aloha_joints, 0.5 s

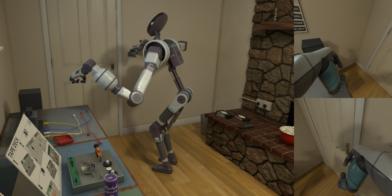R joints 106 96 -73 125 -93 45 -121, 605 -398 1114, 14 56 -82, 96 -26 -1, 14, tips 24 35 133, 26 83 135, 9 55 93. L joints 30 41 39 107 61 -86 29, 611 611 998, 27 -51 -82, -88 -48 1, 14, tips 24 -34 133, 26 -83 135, 8 -54 93. Torso joints 439. Base. Camera -671 2229 1446, 36 -89 -28, -93 -38 1
[0.528, 0.721, 0.679, 1.874, 1.065, -1.506, 0.498, 0.12, 0.024, -0.034, 0.133, 0.026, -0.083, 0.135, 0.008, -0.054, 0.093, 1.847, 1.683, -1.280, 2.185, -1.619, 0.794, -2.108, 0.11, 0.024, 0.035, 0.133, 0.026, 0.083, 0.135, 0.009, 0.055, 0.093, 0.439, 0.000, 0.000, 0.000]

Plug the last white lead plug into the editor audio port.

[0.445, 0.680, 0.812, 1.731, 1.035, -1.419, 0.360, 0.12, 0.024, -0.034, 0.133, 0.026, -0.083, 0.135, 0.008, -0.054, 0.093, 1.849, 1.683, -1.278, 2.186, -1.619, 0.797, -2.107, 0.11, 0.024, 0.035, 0.133, 0.026, 0.083, 0.135, 0.009, 0.055, 0.093, 0.438, 0.000, 0.000, 0.000]
